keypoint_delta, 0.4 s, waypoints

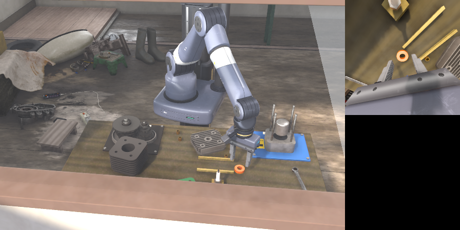R 228 908 1037, -1 100 0, -81 -1 59, 52. Base. Camera 961, -1 56 83, 100 2 0

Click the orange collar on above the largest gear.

R500537501501500500501501499
